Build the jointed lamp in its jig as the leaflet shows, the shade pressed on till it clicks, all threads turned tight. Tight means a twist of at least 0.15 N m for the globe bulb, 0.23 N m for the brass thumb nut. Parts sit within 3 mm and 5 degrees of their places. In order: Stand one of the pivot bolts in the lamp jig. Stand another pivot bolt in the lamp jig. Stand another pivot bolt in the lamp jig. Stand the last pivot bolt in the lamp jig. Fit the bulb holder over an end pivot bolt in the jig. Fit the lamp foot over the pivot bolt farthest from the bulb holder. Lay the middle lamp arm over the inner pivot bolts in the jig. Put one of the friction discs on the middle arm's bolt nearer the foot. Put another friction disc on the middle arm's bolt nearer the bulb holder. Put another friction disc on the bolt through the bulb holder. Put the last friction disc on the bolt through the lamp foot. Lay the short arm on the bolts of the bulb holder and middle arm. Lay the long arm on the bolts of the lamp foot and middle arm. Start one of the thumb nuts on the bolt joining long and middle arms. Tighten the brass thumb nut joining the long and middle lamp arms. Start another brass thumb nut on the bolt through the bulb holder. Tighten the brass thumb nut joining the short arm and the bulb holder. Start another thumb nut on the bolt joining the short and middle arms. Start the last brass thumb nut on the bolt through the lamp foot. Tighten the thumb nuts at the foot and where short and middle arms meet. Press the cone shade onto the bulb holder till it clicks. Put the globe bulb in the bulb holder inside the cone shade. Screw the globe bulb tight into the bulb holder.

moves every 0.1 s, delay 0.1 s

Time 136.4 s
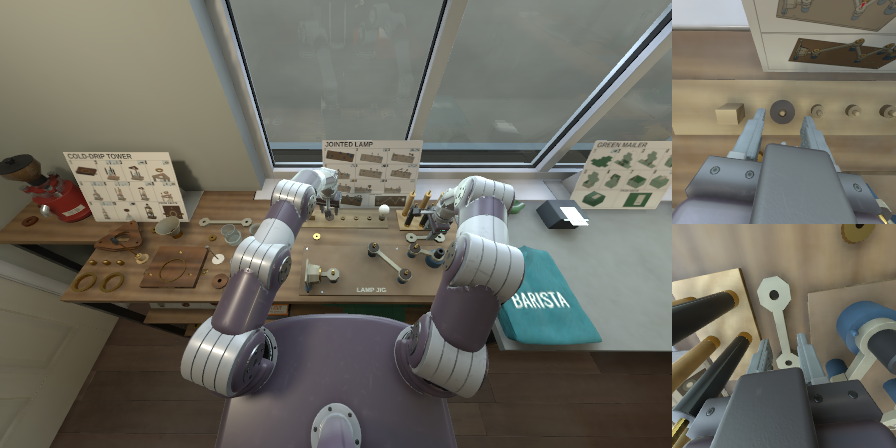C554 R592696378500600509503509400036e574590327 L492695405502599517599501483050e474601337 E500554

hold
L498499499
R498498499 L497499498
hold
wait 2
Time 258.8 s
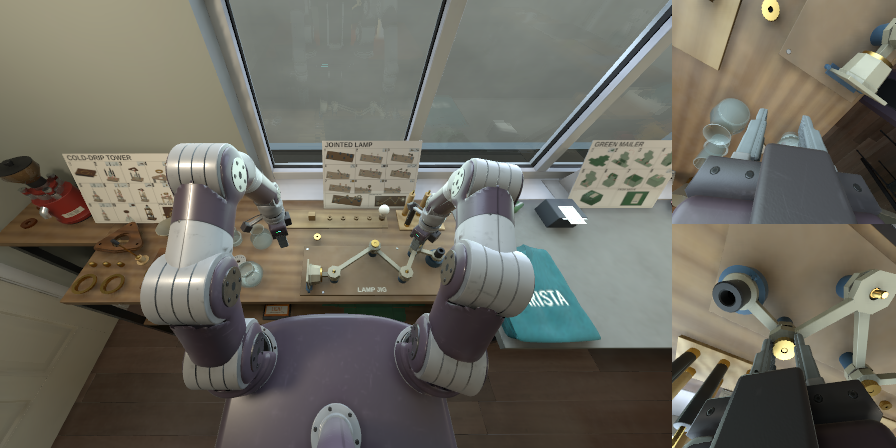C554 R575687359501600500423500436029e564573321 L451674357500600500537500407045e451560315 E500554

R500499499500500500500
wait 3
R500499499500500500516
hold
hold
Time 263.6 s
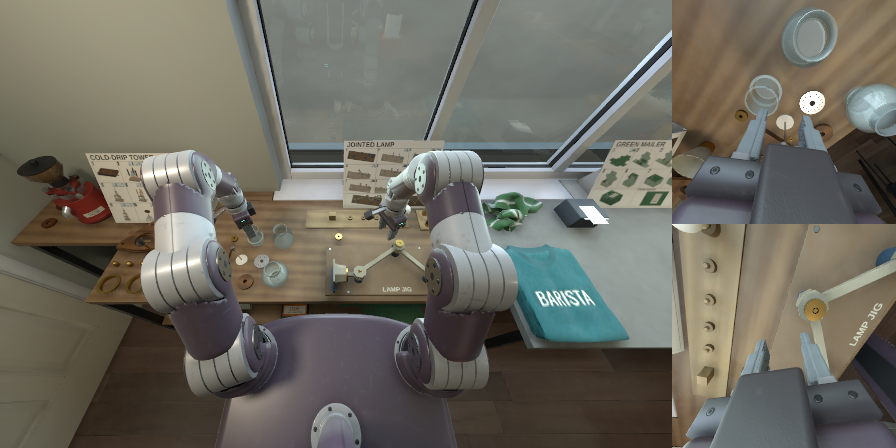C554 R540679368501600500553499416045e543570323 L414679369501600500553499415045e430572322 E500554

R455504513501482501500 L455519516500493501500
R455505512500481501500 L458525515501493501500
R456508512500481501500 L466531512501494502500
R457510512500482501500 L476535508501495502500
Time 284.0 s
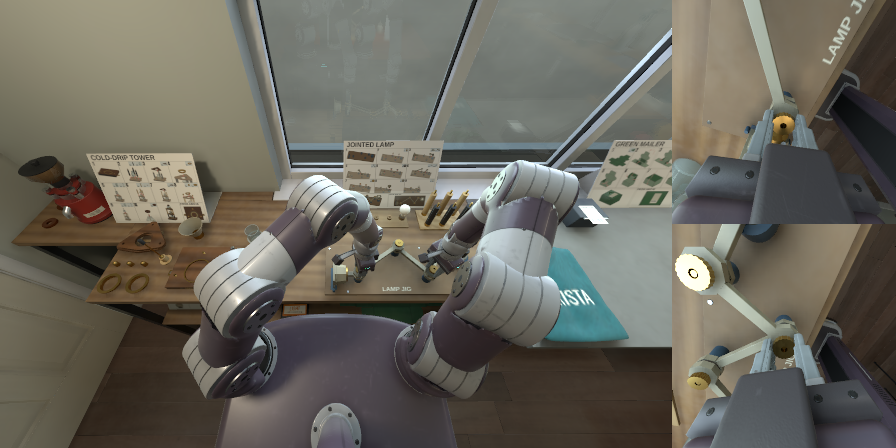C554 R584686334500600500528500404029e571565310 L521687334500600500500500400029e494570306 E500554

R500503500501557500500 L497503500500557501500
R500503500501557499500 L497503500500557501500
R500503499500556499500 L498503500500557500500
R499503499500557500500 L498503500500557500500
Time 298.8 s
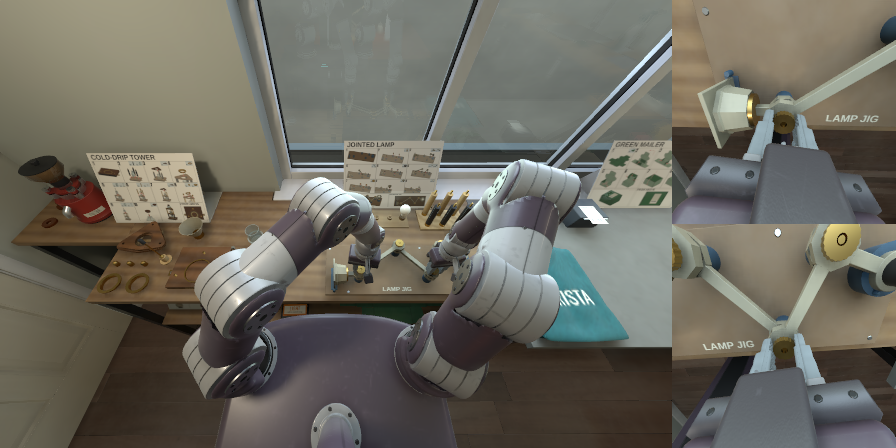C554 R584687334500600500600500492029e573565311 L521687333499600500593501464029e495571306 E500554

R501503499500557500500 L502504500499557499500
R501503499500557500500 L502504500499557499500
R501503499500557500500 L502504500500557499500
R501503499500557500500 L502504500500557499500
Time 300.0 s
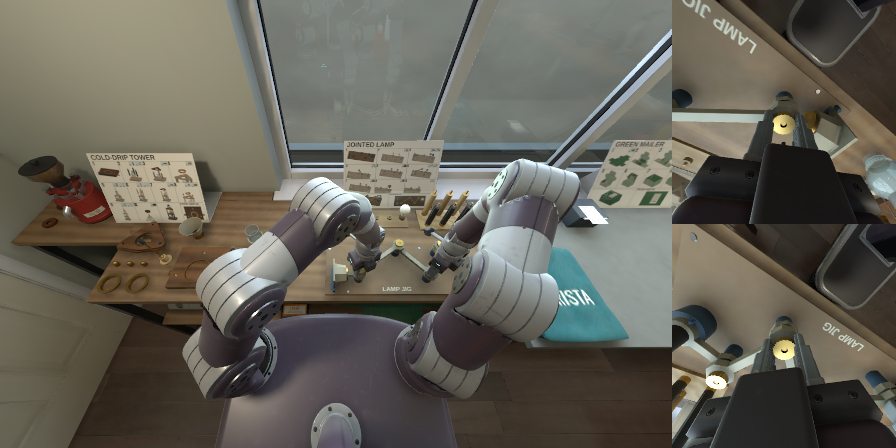C554 R584687334500600500415500448029e572565311 L521688334499600500403499474029e495571306 E500554

R498501500500557500500 L499502500500557499500
R498501500501542499500 L499502500500542500500
R499501500501520500500 L499502500500520500500
R499501500500505500500
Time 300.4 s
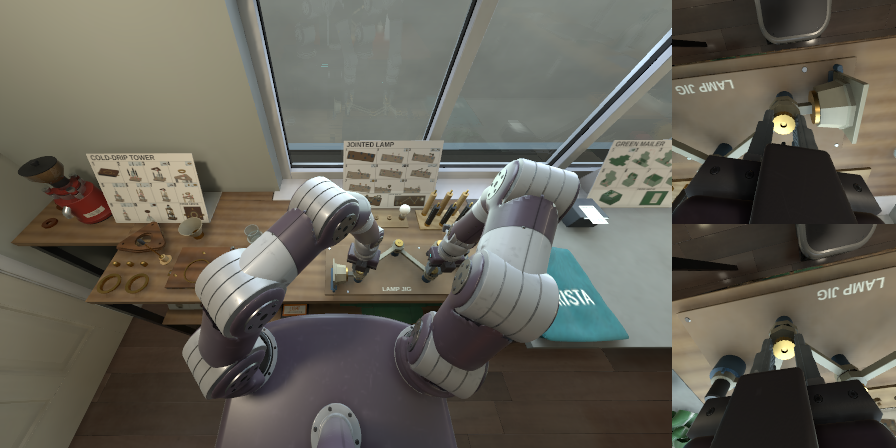C554 R584687334500600500400500504029e572565311 L521688333499600500405499532029e494571306 E500554

hold
hold
R499499500 L499499500500500500500
hold
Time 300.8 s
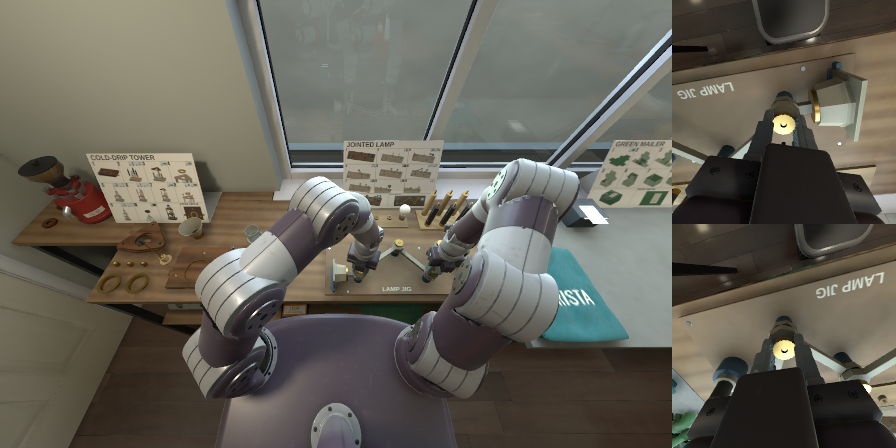C554 R584687333500600500400500504029e571565311 L521688333499600500405500533029e494571306 E500554

hold
hold
hold
R499499500500500500510 L499500499501500500510
R499499500500500500509 L499500499500500500509
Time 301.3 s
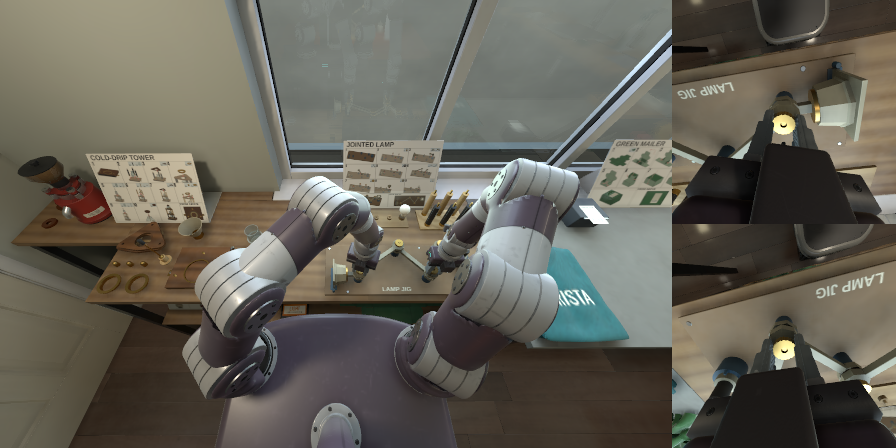C554 R583687333500600500400500504029e571565311 L520688333500600500405500533029e494571306 E500554

L499499499500500500500
hold
R499500498501490500500 L499500499501490500500
R499500498501468500500 L499501499501468500500
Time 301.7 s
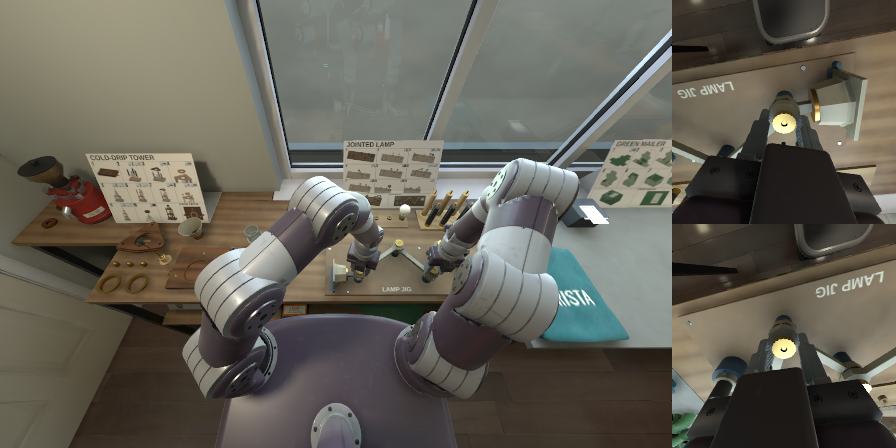C554 R583687333500600500400500502038e571565310 L521688333500600500405500531038e494571305 E500554

R499500499500451500500 L499501499501451500500
R499500499500445500500 L499500499500445500500
R499500499500444500500 L499500499500444500500
R499499499500444500500 L499499499501444500500
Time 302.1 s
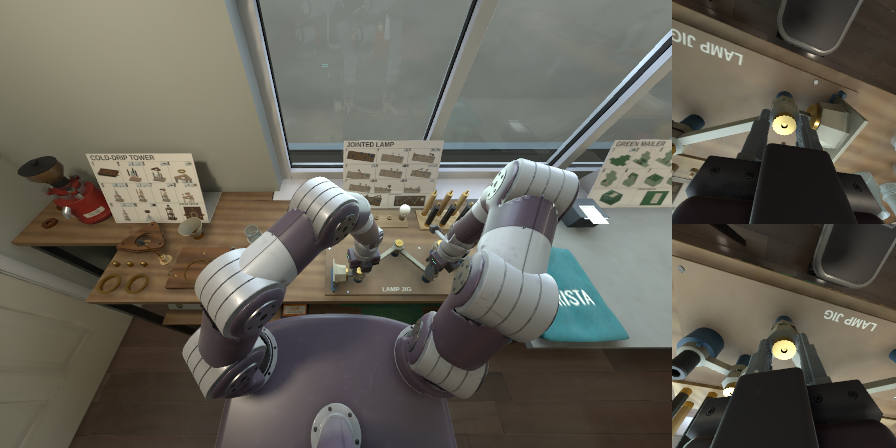C554 R583687333500600500422500437038e571565310 L520688333500600500408500462038e494571306 E500554

R499499499500443500500 L499499499501443500500
R499499499500444500500 L499499499501444500500
R499499499500444500500 L499499499501444500500
R499499499500444500500 L499499499500444500500
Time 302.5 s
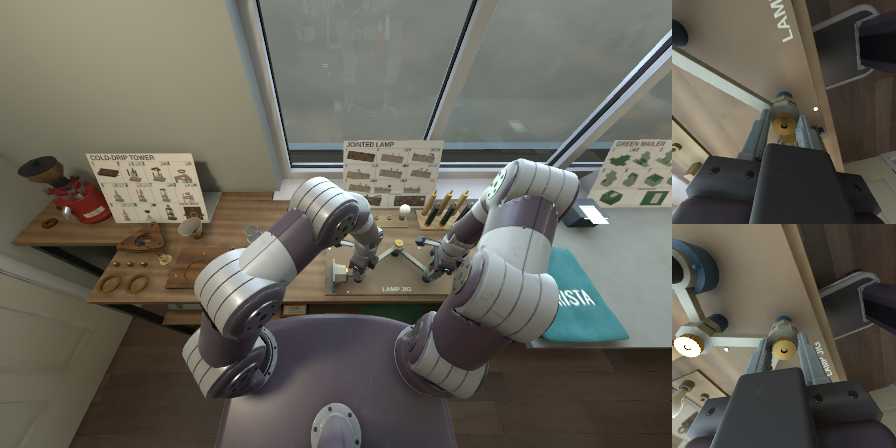C554 R583687333500600500495500400038e571565310 L520688333500600501467500406038e494571305 E500554

R499498499500444500500 L499499499500444500500
R499498499500444500500 L499499500501444500500
R499499499500444500500 L499499499501444500500
R499499499500444500500 L499499499500444500500
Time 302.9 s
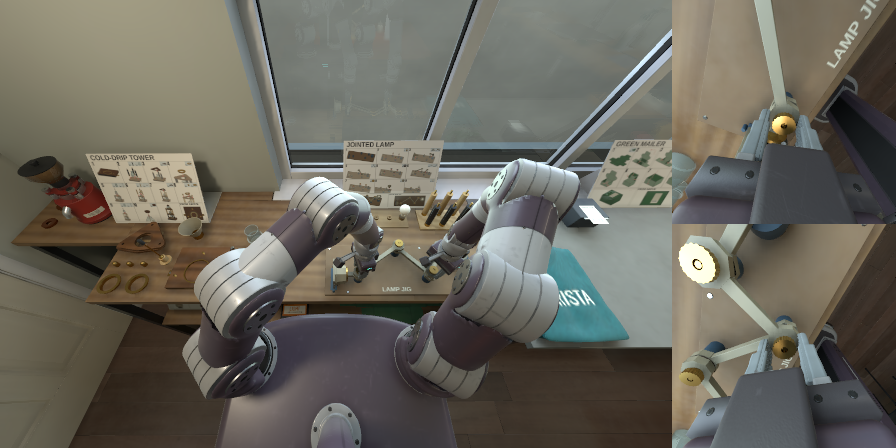C554 R583687333500600500571500429038e571565310 L520688333499600501548501412038e494571305 E500554

R499499499500444500500 L499499499500444500500
R499499500500444500500 L499499499501444500500
R499499499500444500500 L499499499501444500500
R499499499501444500500 L499499499501444500500
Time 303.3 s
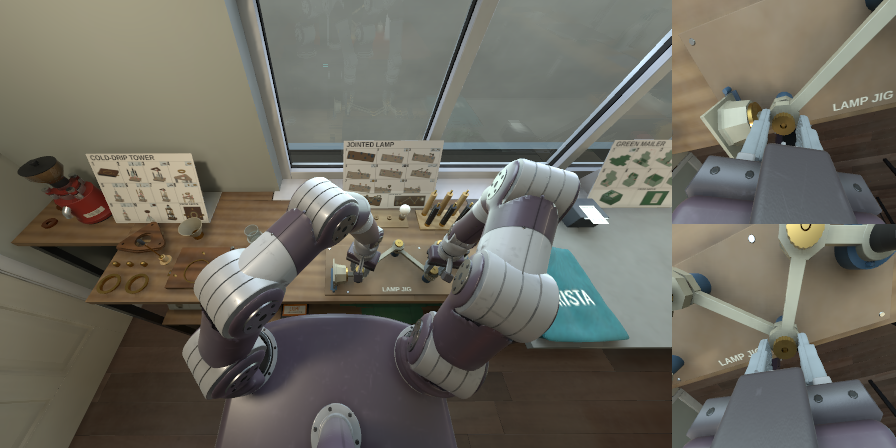C554 R583687333499600500600501505038e571565310 L520688333499600500597501476038e494571305 E500554

R499499499501444500500 L499499499501444500500
R499499499500443499500 L499499499501444500500
R499498499500444499500 L499499499501444499500
R499498499500444500500 L499500499501444499500
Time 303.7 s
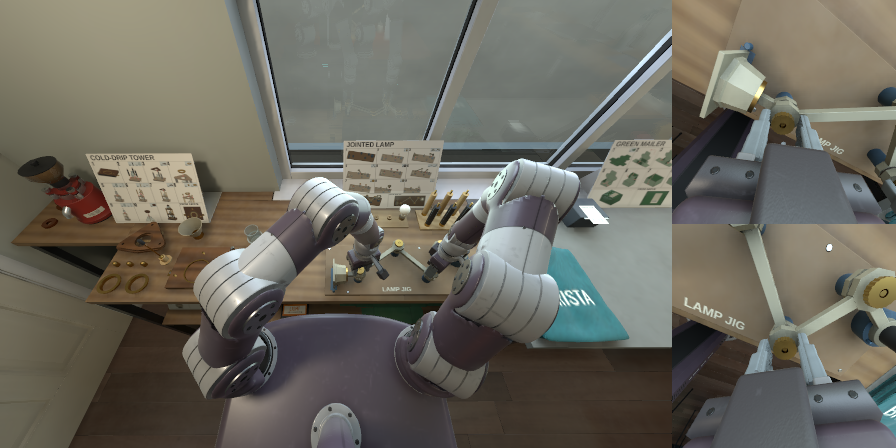C554 R583687333500600500563500578038e571565310 L520688333499600500583501556038e493571305 E500554

R499499499500444500500 L499500499500444500500
R499499499500444500500 L499499499500444500500
R499499499500444500500 L499499499501444500500
R499499499501444500500 L499499499501444500500
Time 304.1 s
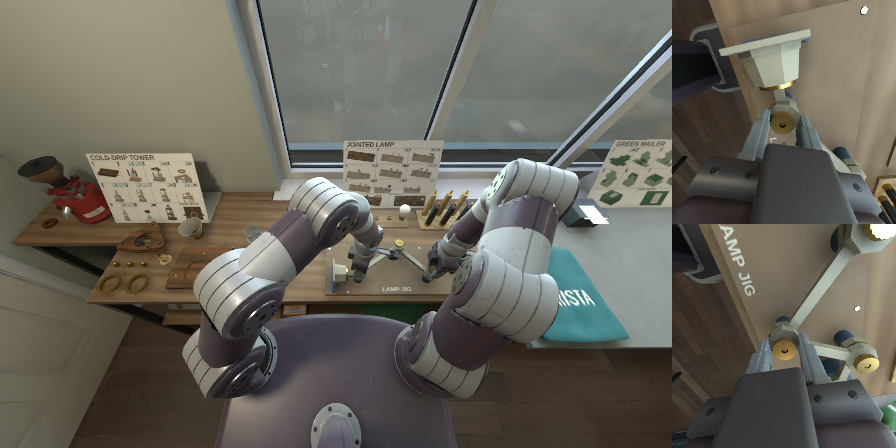C554 R583687333500600500484500599038e571565310 L520688333499600500513500599038e493571305 E500554

R499499499501455500500 L499499499501455500500
R499498499500477500500 L499499499501476500500
R499499499500493500500
hold
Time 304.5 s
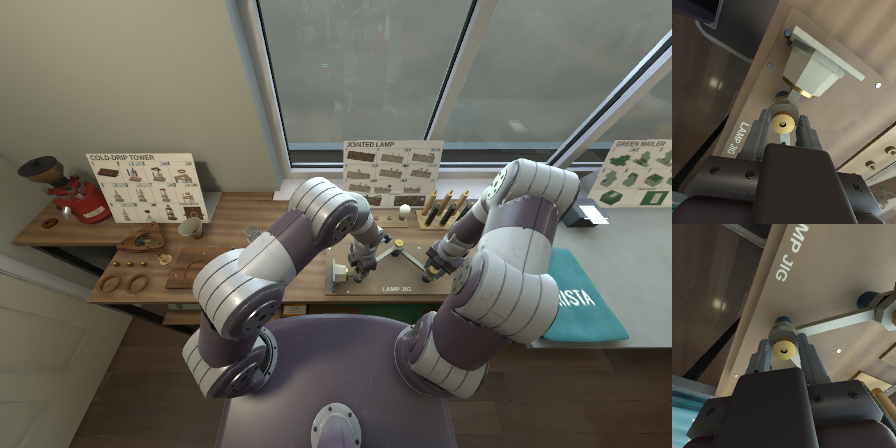C554 R583687333499600500437500578038e571565310 L520688333499600500461499592038e493571305 E500554

R500499499500501500462 L499499499500501500462
hold
hold
hold
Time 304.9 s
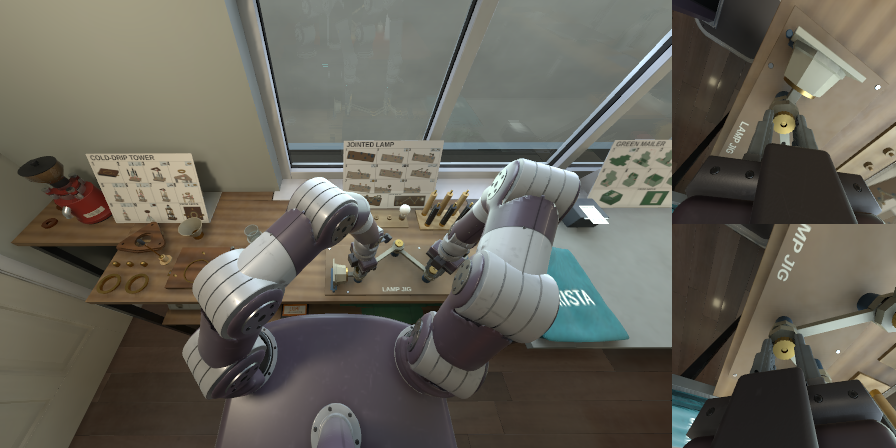C554 R583687333499600500437500578029e571565310 L520688333499600500462499593029e493571305 E500554

R499500500501499499500 L500500499
R500502500 L501502499500499500500
R501503500500509500500 L501503499500509500500
R502503500500531500500 L502504499499531499500
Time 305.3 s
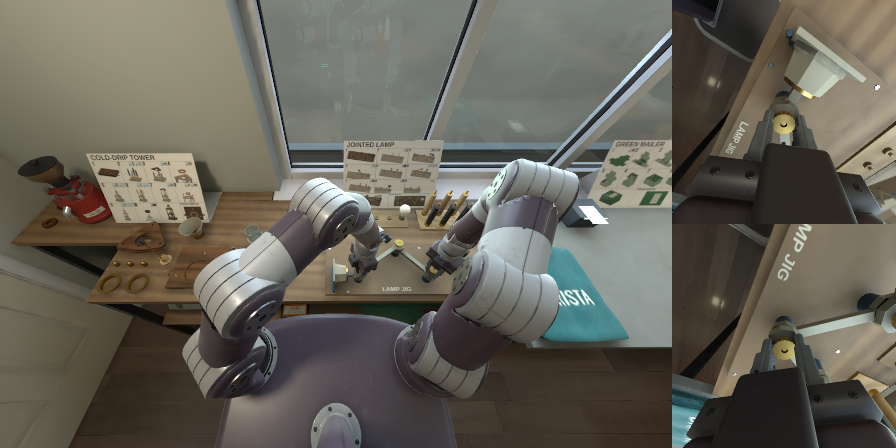C554 R584687334500600500441499581029e572566311 L521688334499600501467499594029e495572306 E500554

R502503499500549500500 L502503500499549499500
R501503499500556500500 L501503500499556500500
R501503499499557500500 L501503500500557500500
R501503499499557500500 L501503500500557500500
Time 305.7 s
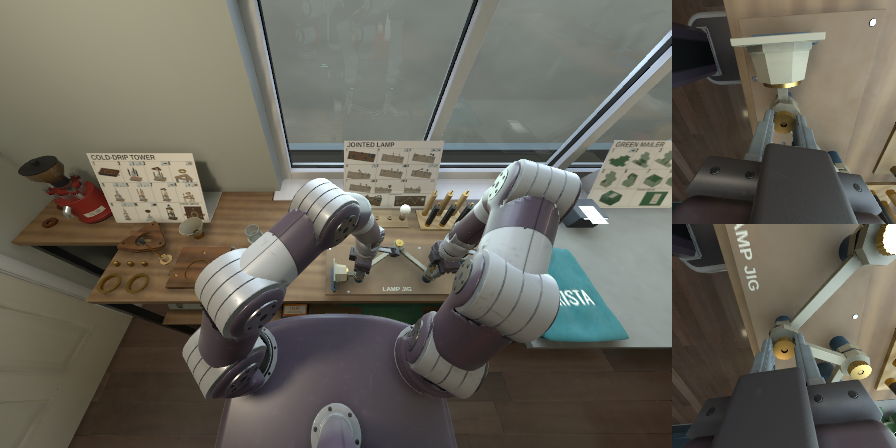C554 R584687334499600501513499599029e573565311 L521688333499600500541500591029e495572306 E500554

R501503499499557500500 L501503500499557500500
R501503499499557500500 L501503501499556499500
R501503499500557500500 L501503501500556499500
R501503499500557500500 L501503501500557499500
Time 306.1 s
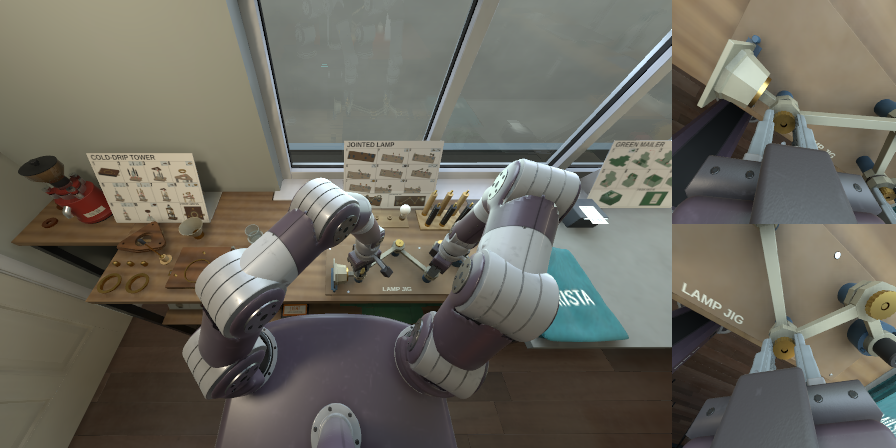C554 R584687334500600501582500557029e573565311 L521688333499600500595501531029e495572306 E500554

R501503499500557500500 L502503501500557500500
R501503499499557500500 L502503501500557500500
R501503499499557500500 L502503501500557499500
R501503499500557500500 L502503501499557499500
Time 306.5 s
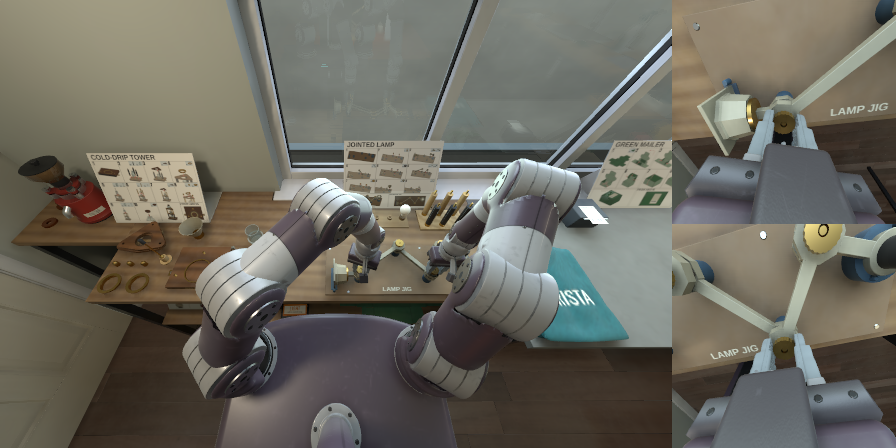C554 R584687334499600500597501477029e573566311 L521688333499600500586501450029e495572306 E500554

R501503499500557500500 L502503500499557499500
R501503499500557500500 L502503500500557499500
R500503499500557500500 L502503500500557499500
R500503499500556500500 L502503500500556499500
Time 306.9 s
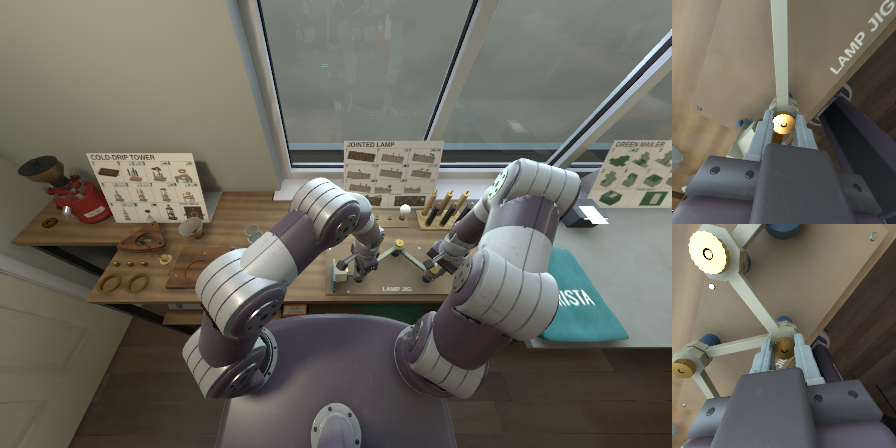C554 R585687334500600500548500412029e573565311 L521688333499600500520500402028e495572306 E500554

R500503499500556500500 L502503500499556499500
R500503499500557500500 L502503500499557499500
R500503500500557500500 L502503500500557499500
R500503500500557500500 L502503500500557499500
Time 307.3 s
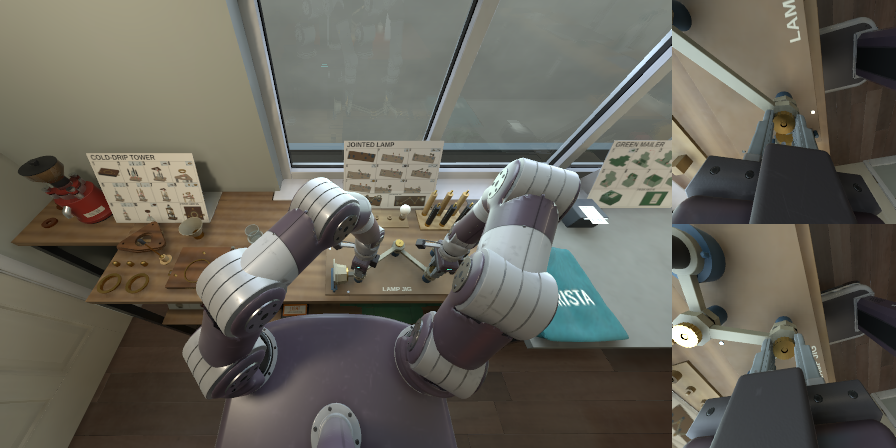C554 R584687334500600500467500405029e573565311 L521688333499600499441499419028e495572306 E500554

R500503500500557500500 L502503500500557499500
R500502500501557500500 L501502500500557499500
R499502500501557499500 L500502500500557499500
R499502500500557499500 L500501500500557499500
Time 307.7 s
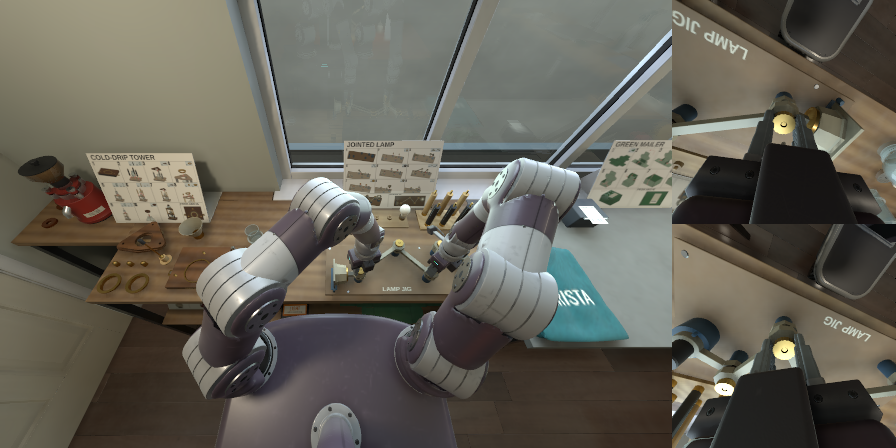C554 R584687334500600500408500461029e572565311 L521688334499600500401499490028e495572306 E500554

R499501500500546500500 L500501500500546499500
R499501500500525500500 L500501500500524499500
hold
hold
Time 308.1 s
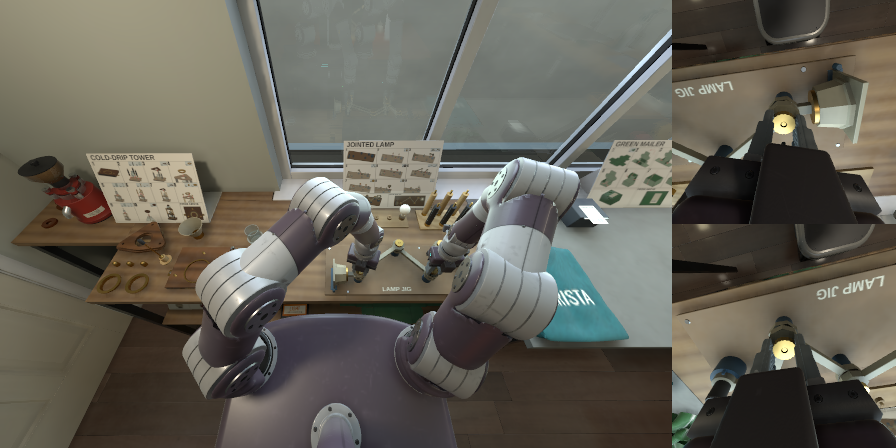C554 R584687334500600500400500502029e572565311 L521688333499600500405499531028e494572306 E500554

L500501500501501500500
hold
hold
R499499500 L499499500500500500500
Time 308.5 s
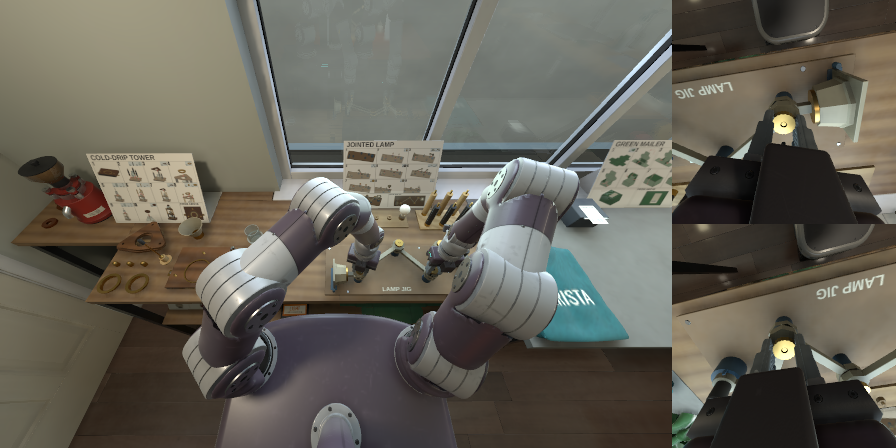C554 R584687334500600500400500502029e572565311 L521688333499600500405499532028e494572306 E500554

hold
hold
hold
R499499499500500500500 L499499499500500500500
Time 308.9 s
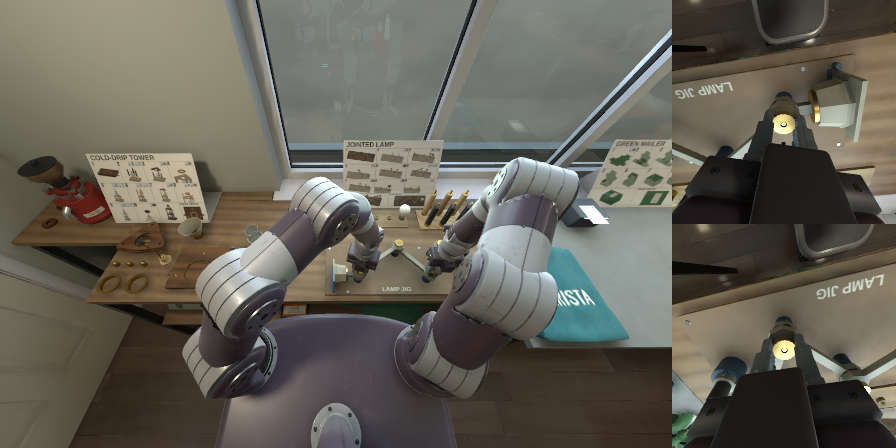C554 R583687333500600499400500502029e572565311 L520688333499600500405499532028e494572306 E500554

hold
hold
hold
R499499499500500500510 L499499499500500500510
R499499499500500500509
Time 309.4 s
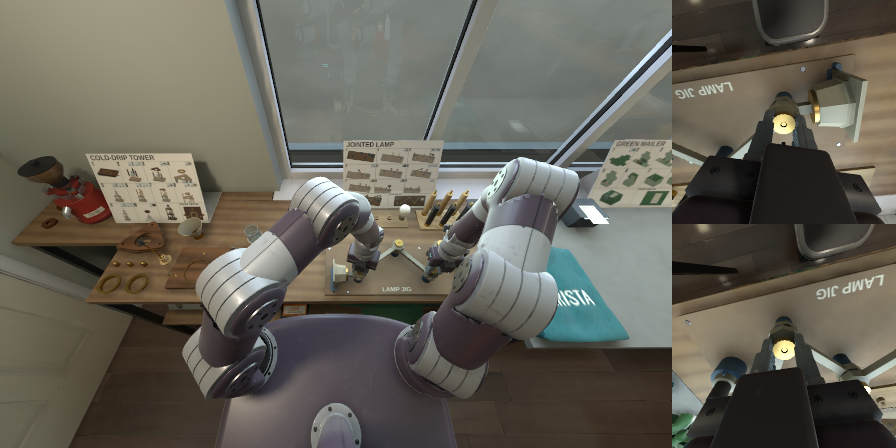C554 R583687333500600499400500502029e572565311 L520688333499600499405499532028e494572306 E500554

hold
hold
R499499499501496500500 L499500499501496500500
R499500499501478500500 L499500499502477499500
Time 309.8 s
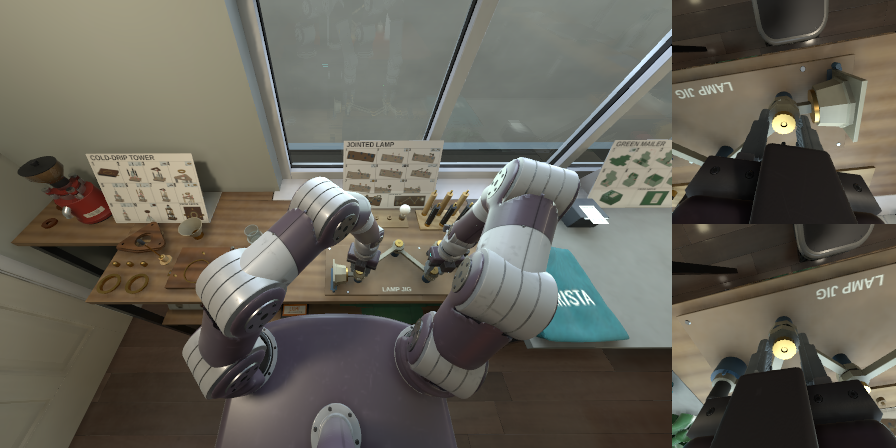C554 R583687333499600499400499502038e572565311 L520688333499600499405499531038e494572306 E500554

R499501499501458500500 L499501499501457499500
R499500499500447500500 L499500499501447500500
R499499500500445500500 L500500500501445500500
R499499500500446500500 L500499499501445500500
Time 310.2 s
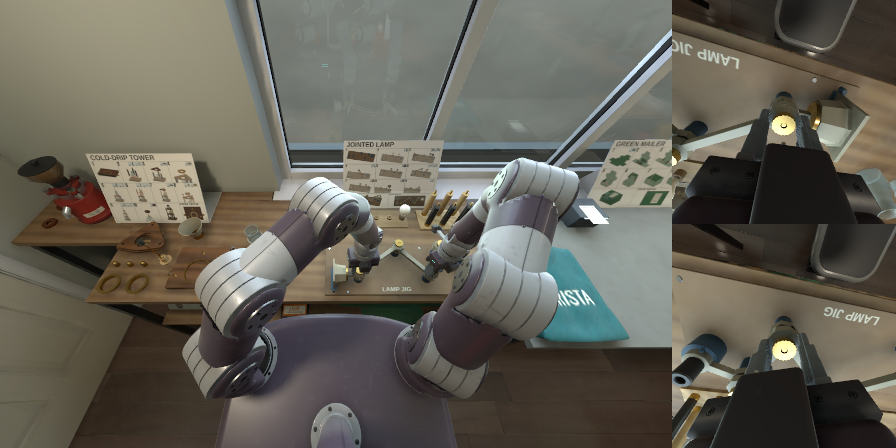C554 R584687333500600500418500443038e572565311 L520688333499600500405499469038e494572306 E500554

R499499499501446500500 L499499499500446500500
R499499498501446500500 L499499499500446500500
R499499498500446500500 L499499499501445500500
R499499499500446500500 L499499499501445500500
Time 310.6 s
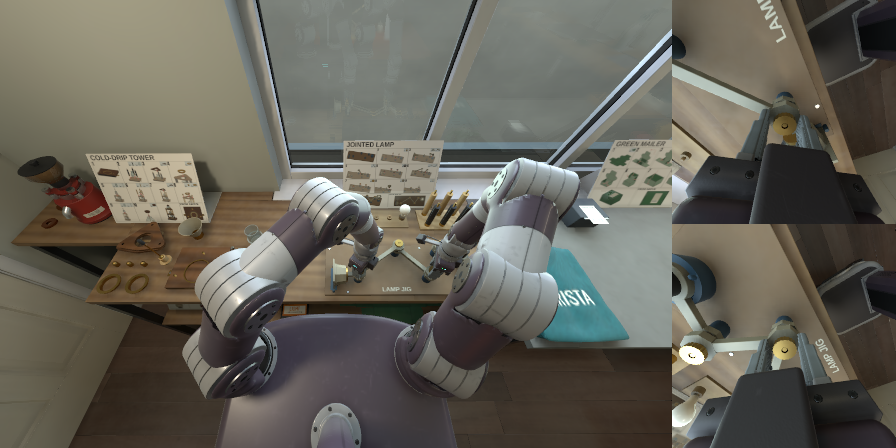C554 R583687333500600500484500401038e572565311 L521688333500600500457500410038e494572306 E500554

R499499499500445500500 L499499499501445500500
R499499499500445499500 L499499499500445500500
R499499499500446499500 L499499499500446500500
R498498499500446500500 L498499499501445500500
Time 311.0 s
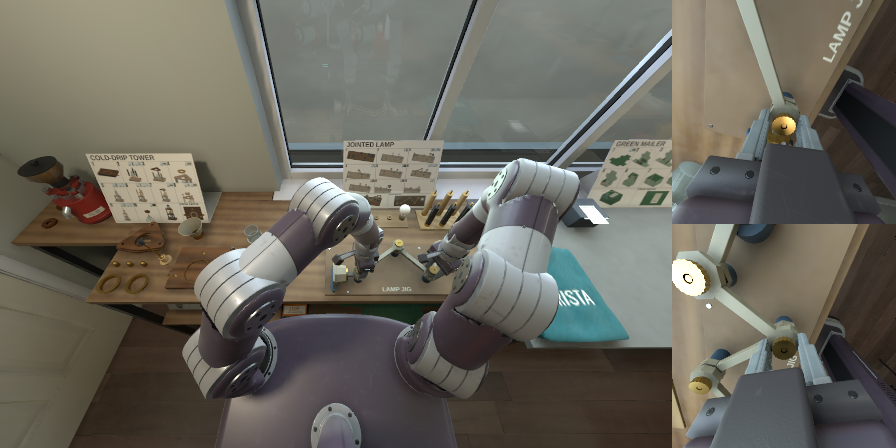C554 R583687333500600500561500421038e571565311 L521688333500600500537500407038e494572306 E500554

R499498499500446500500 L498499499501445500500
R499499499500446500500 L499499499500445500500
R499499499500445500500 L499499499500445500500
R499499500500445500500 L499499499501446500500
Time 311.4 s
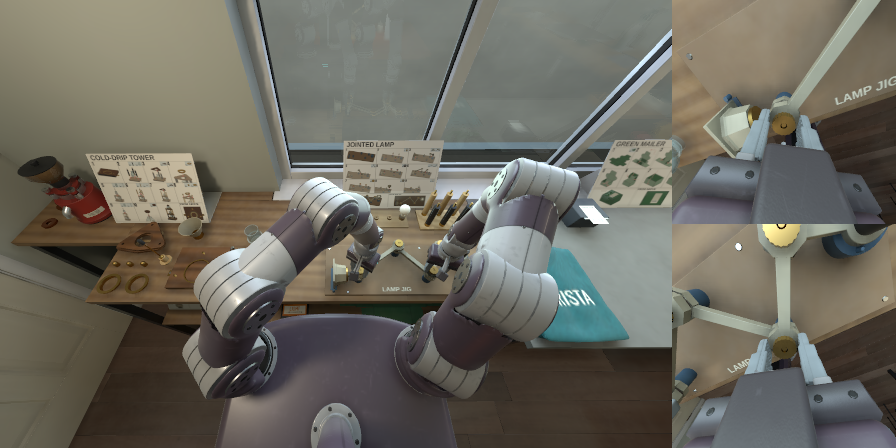C554 R583687333500600500599500489038e572565311 L520688333499600500593501463038e494572306 E500554

R499499499500446500500 L499499499501446500500
R499499499500446499500 L499499499501445500500
R499498499500446499500 L499499499501445500500
R499498499500446500500 L499499499501446500500
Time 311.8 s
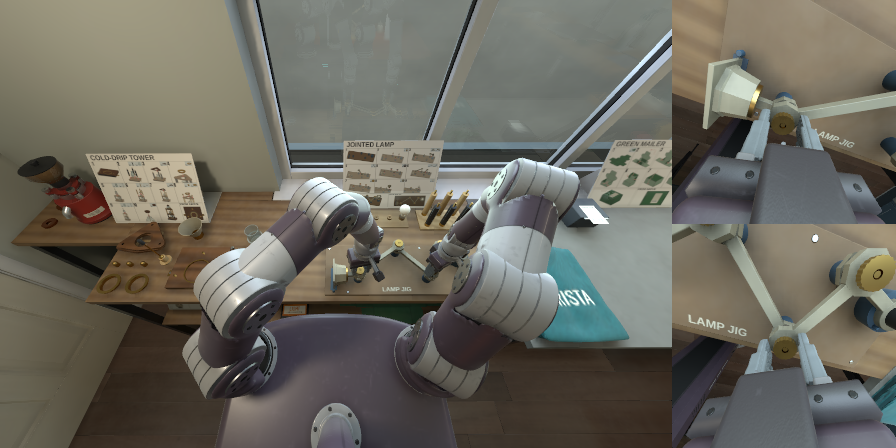C554 R583687333500600500576500565038e571565311 L520688333499600500590501543038e494571305 E500554

R499499499500450500500 L499499499501449500500
R499499499500468500500 L499499499500468499500
R499499499 L499499499500488499500
hold
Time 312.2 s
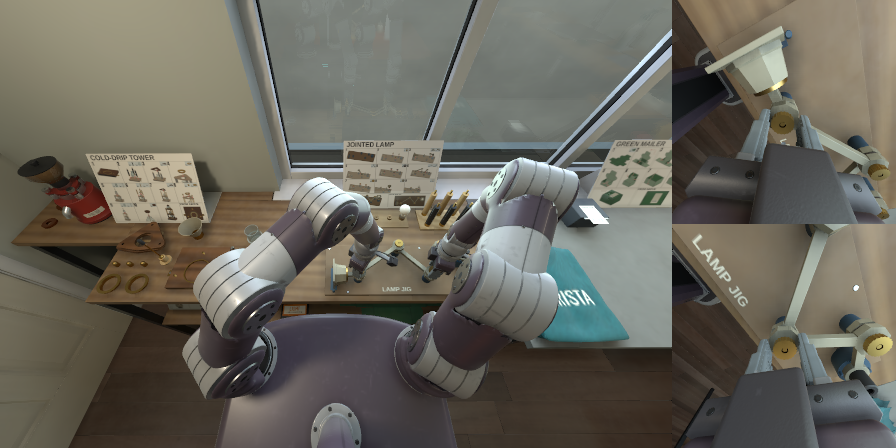C554 R583687333500600500528500596038e571565311 L520688333500600500552500586038e493571306 E500554

R499499499501500500462 L499499499500501500462
hold
hold
L500500499
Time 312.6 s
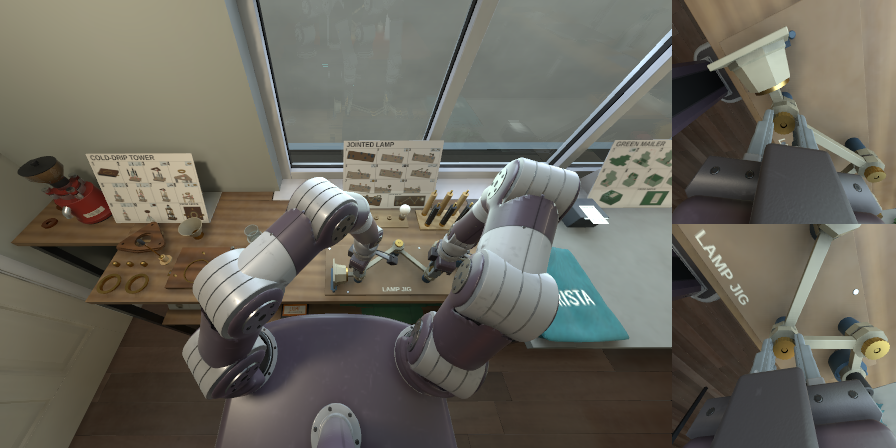C554 R583687333500600501527500596029e572565310 L520688333500600500552500586029e493571306 E500554

hold
R500501499 L501502499
R501503499500504500500 L501504499500504500500
R502504499500523500500 L502504499500523500500
R502504499499543500500 L502504499500543500500
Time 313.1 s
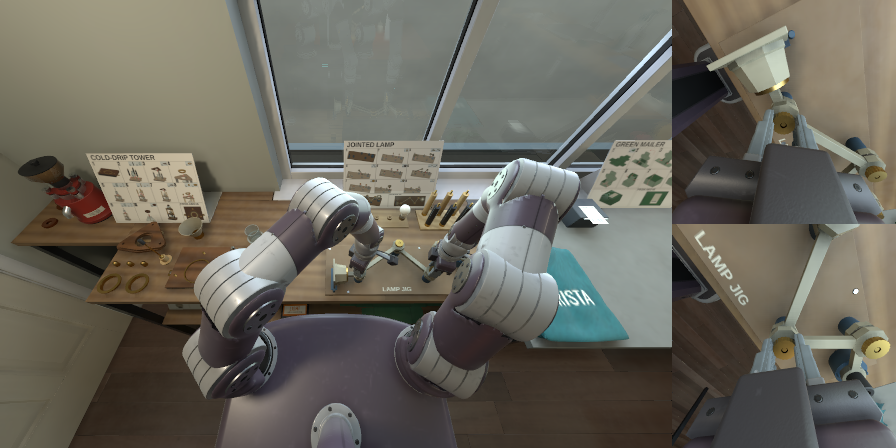C554 R584687334500600501533499594029e573566311 L521688334499600500557500582029e495572306 E500554

R502504499499553500500 L502504499499553500500
R502504499500555500500 L502504500499556499500
R501504499500556500500 L502504499499556499500
R501504499500555500500 L502504499499556500500
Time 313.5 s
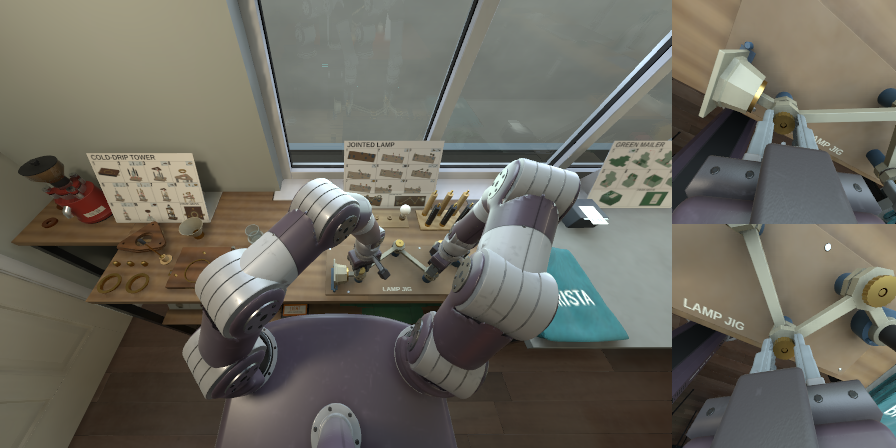C554 R585687334500600501589500545029e573566311 L522688334500600500598500519029e495572306 E500554

R501504499499555500500 L502504499499556500500
R501504499500555500500 L502504500499556500500
R501504499500555500500 L502504500500556500500
R501504498500556500500 L502504499500556499500
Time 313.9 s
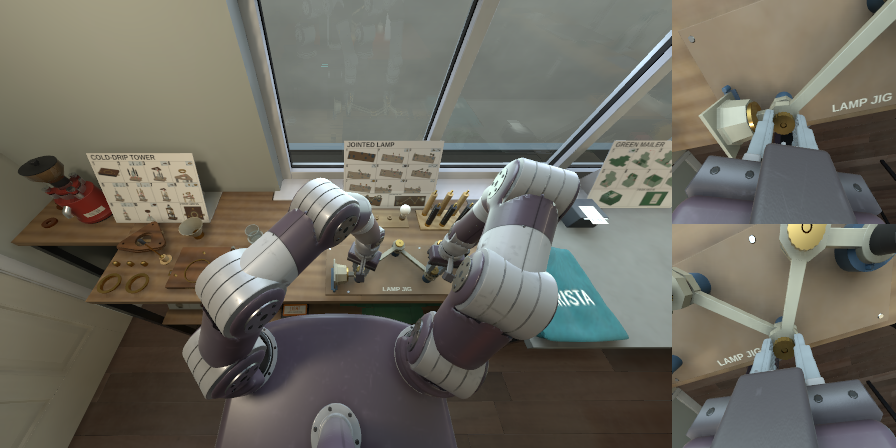C554 R585687334500600500594500466029e573566311 L521688334499600500581501441029e495572306 E500554

R501504498500556500500 L502504500499556499500
R500504499500555500500 L501504500499556500500
R500504499500555500500 L501504500500555500500
R500504499500555501500 L502504500500556500500
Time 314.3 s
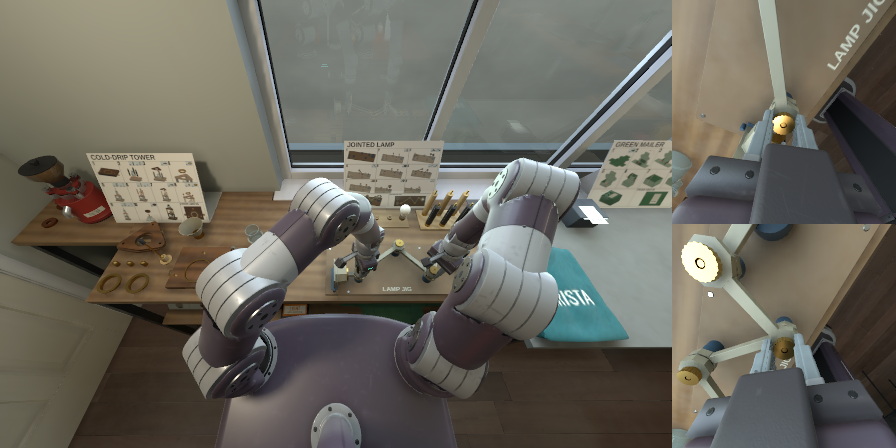C554 R584687334500600500540500408029e573566312 L521688334499600500512500401029e495572306 E500554

R500504499500555501500 L502504500499556499500
R500503499500555500500 L502504500499556499500
R500503499500555500500 L502504500500556499500
R500503500500554500500 L502503500500554499500
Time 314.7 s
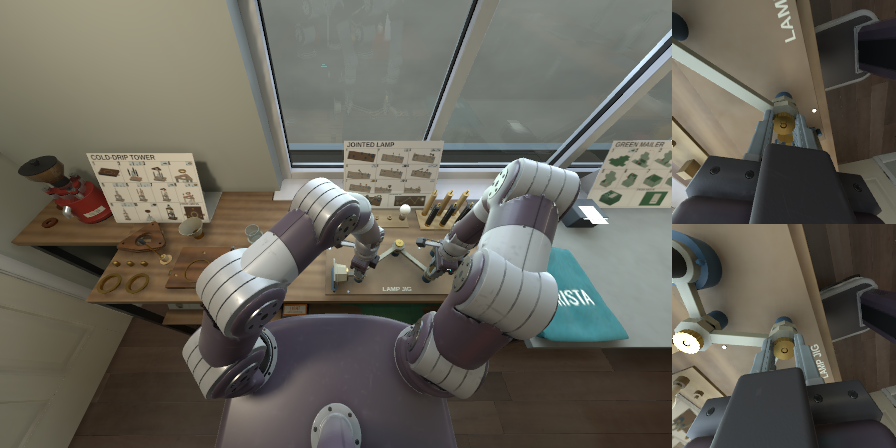C554 R585687334500600500461500408029e573566312 L521688333499600500435499424029e495572306 E500554

R500503500500541500500 L501503501500541500500
R499502500500528500500 L501503501500529500500
R499502500500523500500 L500502501499523499500
R498501500500520500500 L500501501499520499500
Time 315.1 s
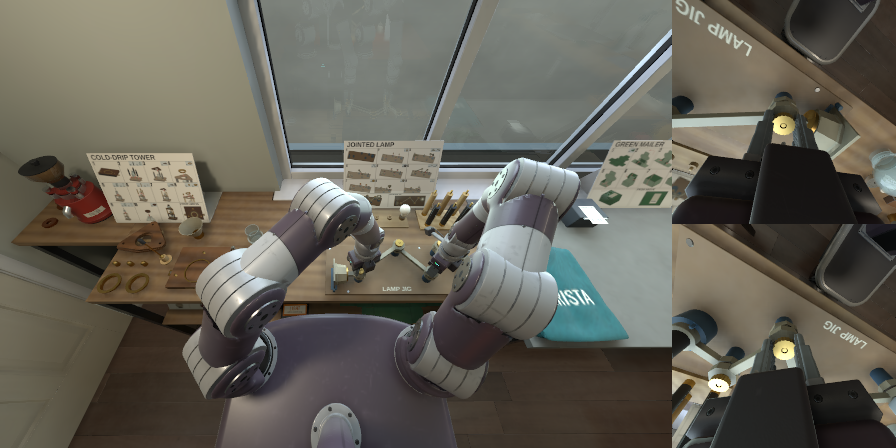C554 R584687334500600500419500441029e572565312 L521688333499600500405499468030e494572306 E500554

R498501500500513500500 L500501501500513500500
hold
hold
L500500501500507499500
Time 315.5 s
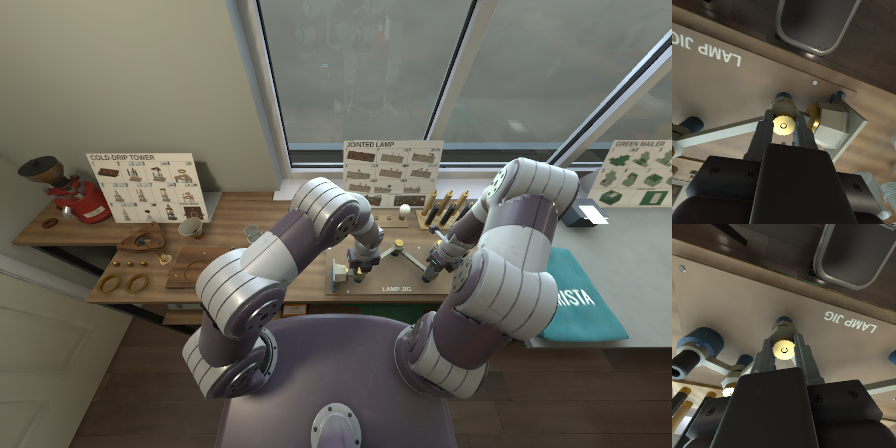C554 R584687334500600500412500453029e572565311 L520688333499600500401499483029e494572306 E500554

L500500501500513499500
L500500500500511500500
hold
L500500500
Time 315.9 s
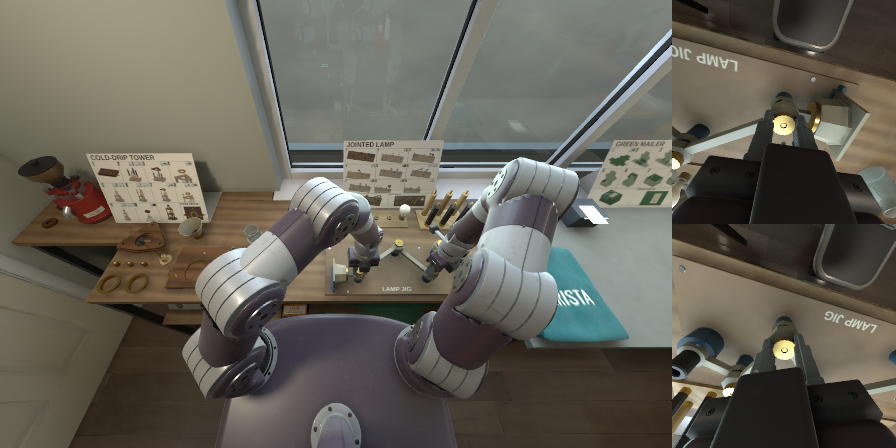C554 R584687333500600500411500453029e572565311 L520688333499600500400499495029e494572306 E500554

hold
R499499500500500500500
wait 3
R499499500500500500516 L500500500501501499516
hold
L500500500500501500500
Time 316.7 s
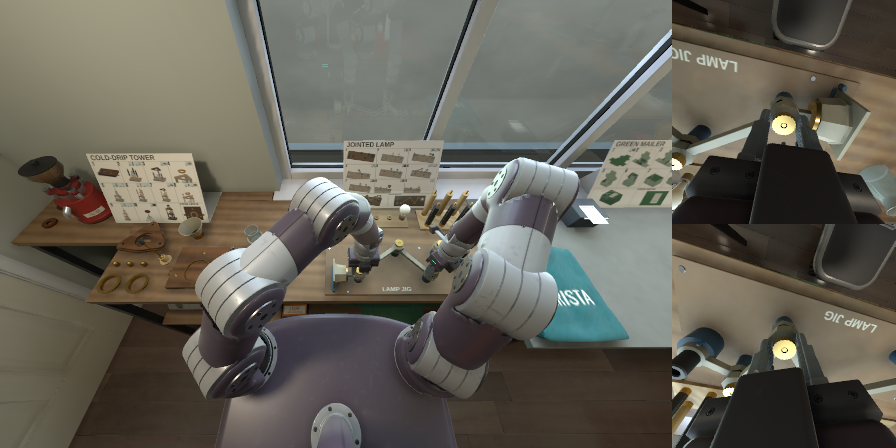C554 R584687333500600500411500454045e572565311 L521689333500600500400500495044e494572306 E500554

hold
R499499498
hold
hold
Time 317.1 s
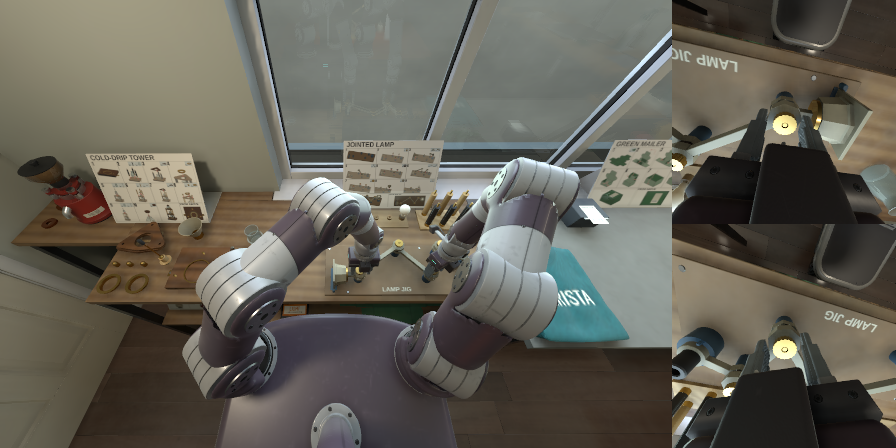C554 R584687333500600500411500454045e572565311 L521689333499600500400499496044e494572306 E500554

hold
hold
hold
R498499499500501500500
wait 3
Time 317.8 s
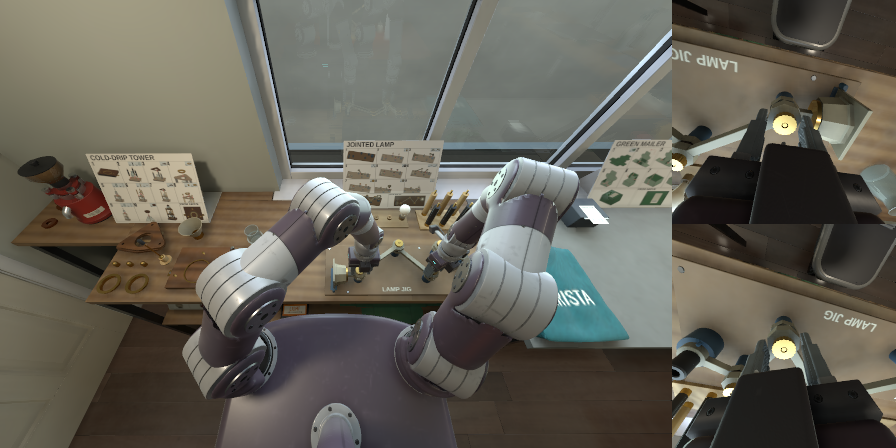C554 R583687333500600500411500454045e572565311 L521689333499600500400499496044e494572306 E500554

R499492499 L499491499
R499485499500498500500 L496482499500497500500
R499481499500485500500 L484478502499488499500
R499480499500471500500 L471480505499479499500
